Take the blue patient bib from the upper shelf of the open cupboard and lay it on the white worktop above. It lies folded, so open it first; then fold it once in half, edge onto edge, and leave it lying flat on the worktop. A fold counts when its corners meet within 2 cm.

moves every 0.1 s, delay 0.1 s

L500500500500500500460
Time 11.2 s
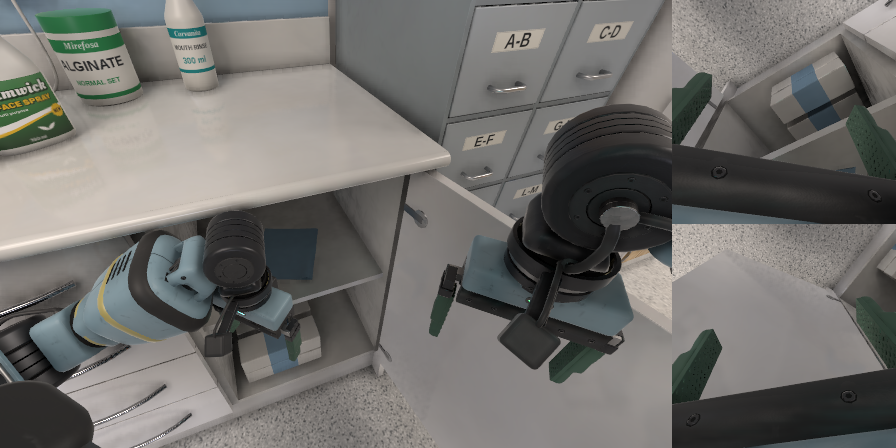C540 R541579292500600500409500541110e605536249 L469620316500600501409500542110e401594294 E524541

L504513496503499496460e489498495
L511534490507498490460e477502483
L515542495510496489460e482509478
L515537511512492494460e498513484
L515532522513490498460
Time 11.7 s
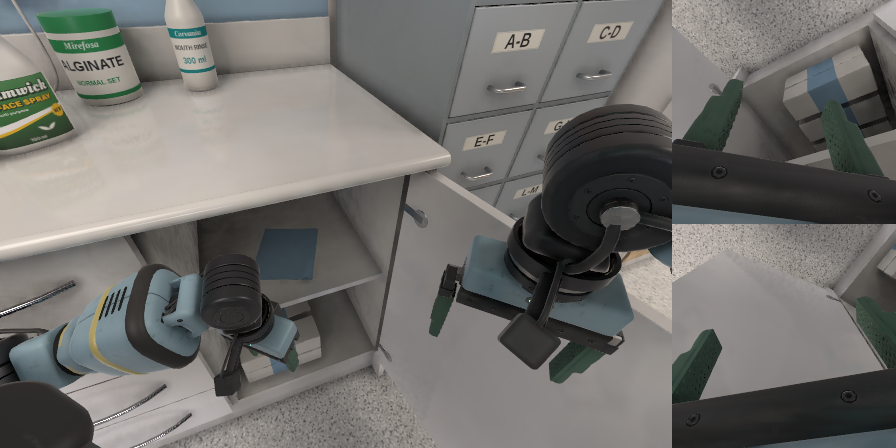C540 R541579292500600500409500541110e605536249 L474633315511599512408506538058e396596289 E524541

L514530525513490499472
L514529525513490499500e517518490
L514529525512490499500e519519489
L513527524511490499500
L512524522511491499500
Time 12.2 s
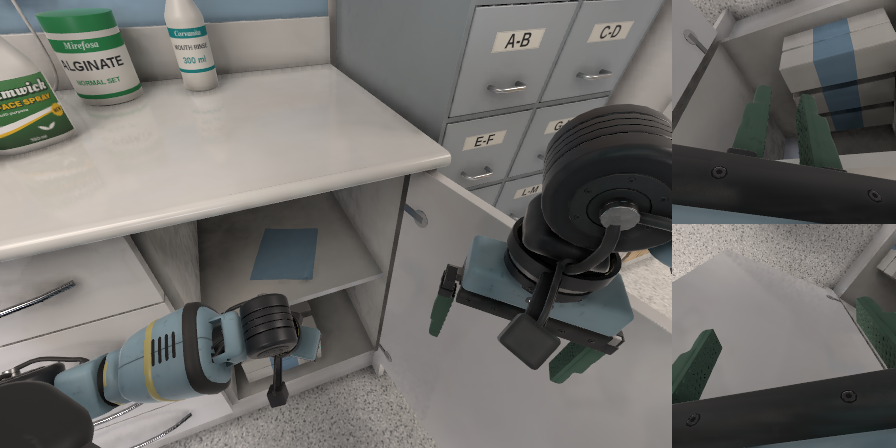C540 R541579292500600500409500541110e605536249 L481649328508593535402501521022e404604284 E524541

L510520518510493499500
L508516513507494499500
L504510508504496499500
hold
L500500501501500500500
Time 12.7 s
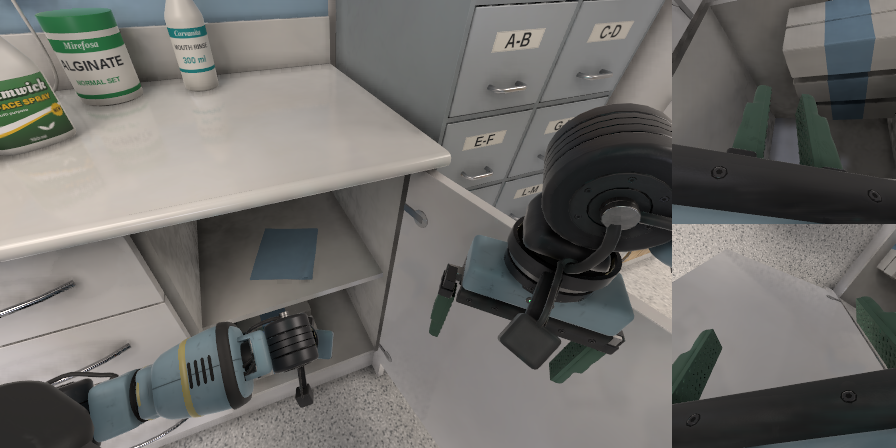C540 R541579292500600500409500541110e605535249 L485657335505588548401500510022e411609281 E524541

hold
hold
R500497500 L501497500e503500496
R500490500e498500500 L501490501e507500487
R500482499e496498499 L501482501e510496480
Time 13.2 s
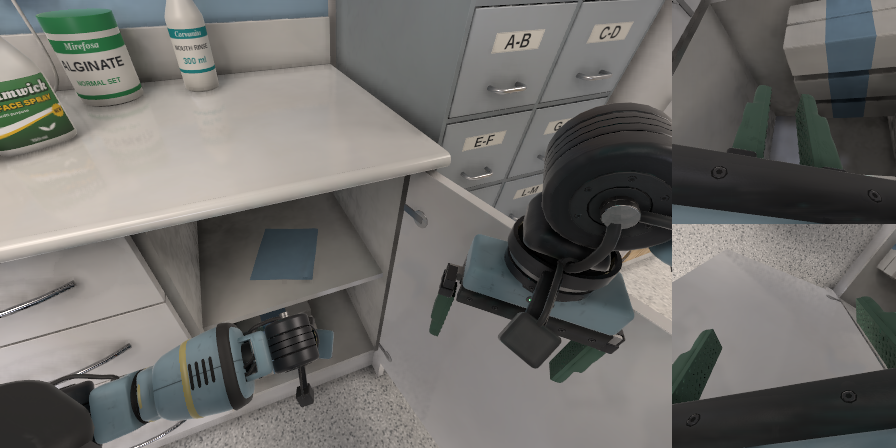C540 R541578292500600500409500541110e605536249 L485657336505587548401500510022e412610280 E524541

R500477499e495491498 L501476500e511491479
R500473500e495485498 L500472500501500500500e511488480
R500476500e496484498 L500476500e510487483
R500479500e496484497 L500479500e509486486
R500482500e497485497 L501481500e508485488
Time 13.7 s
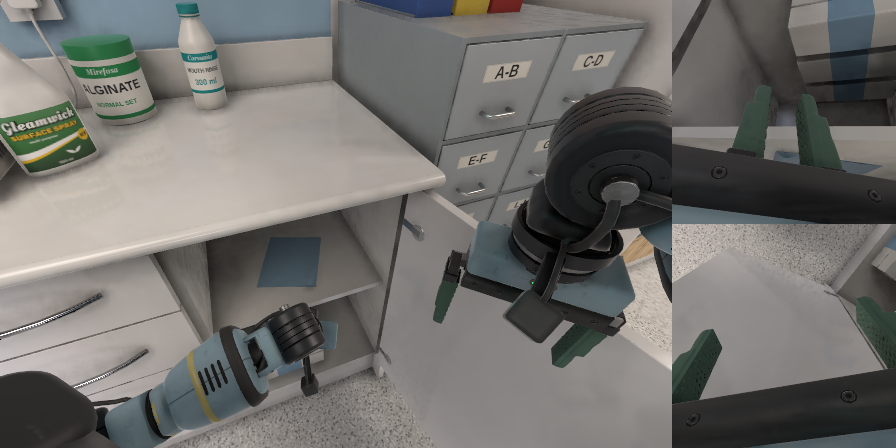C540 R543577295500600500409500541110e604542252 L487656340505587549401500510022e419617274 E524541

R500480501e497484498 L500480500e509485488
R500480500e497484498 L500481499e509485487
R500482500e497485498 L500482499499500500500e511486486
R500487500e497488497 L500487499e512487485
Re498495498 Le511493485
